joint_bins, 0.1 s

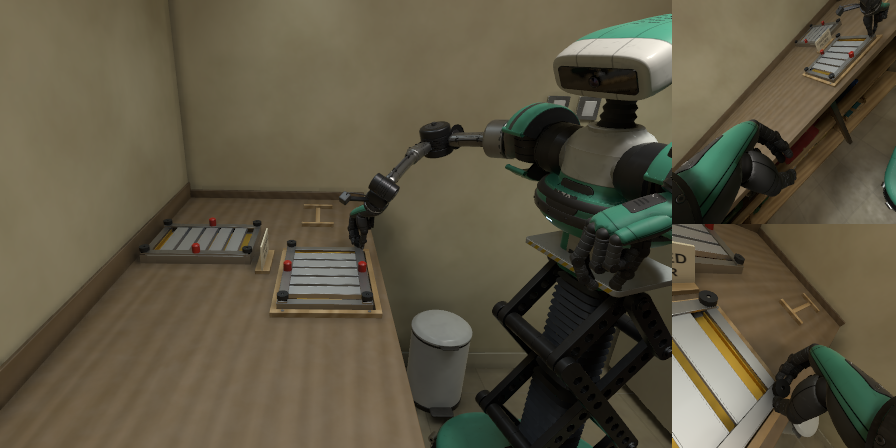R joints 77 65 -90 109 50 -101 130, 446 -371 48, 2 2 -100, 9 -100 -1, 20, tips 13 28 124, 23 63 125, 6 64 126, -11 43 56, -22 42 51. L joints 70 115 -46 136 114 -62 -2, 326 310 284, -1 0 -100, -88 48 1, 16, tips 15 -31 125, 23 -61 126, 7 -62 126, -10 -40 66, -21 -39 59. Torso joints 302. Base. Camera 836 711 573, -26 -89 -38, -96 27 3

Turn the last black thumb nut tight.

127 126 129 125 130 125 132 12 128 128 128 128 128 128 128 128 128 128 128 128 128 128 128 128 128 128 128 128 128 128 42 128 128 128 128 128 128 128 128 128 128 128 128 128 128 128 128 128 128 128
